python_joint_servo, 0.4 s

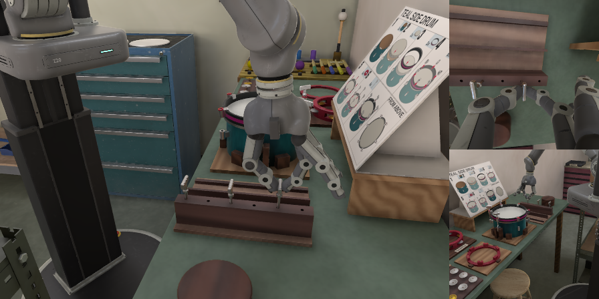R joints -3 50 10 90 -19 40 -26, 680 114 119, 9 5 -99, 85 51 10, 2, tips 0 -14 175, 30 105 172, 0 11 177, -30 102 173. Torso joints 891. Base. Camera 954 -342 468, -59 65 -47, 75 66 -2
arm.servo_j([-0.044, 0.871, 0.168, 1.579, -0.335, 0.704, -0.457])
arm.gripper.move(0.002)
arm.move_thumb(0.000, -0.014, 0.175)
arm.move_index(0.030, 0.105, 0.172)
arm.move_middle(0.000, 0.011, 0.177)
arm.move_ring(-0.030, 0.102, 0.173)
torso.move(0.891)
base.move(0.000, 0.000, 0.000)

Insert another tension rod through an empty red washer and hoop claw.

arm.servo_j([-0.037, 0.796, 0.178, 1.587, -0.342, 0.782, -0.486])
arm.gripper.move(0.000)
arm.move_thumb(0.000, -0.001, 0.170)
arm.move_index(0.030, 0.109, 0.170)
arm.move_middle(0.000, -0.008, 0.168)
arm.move_ring(-0.030, 0.096, 0.176)
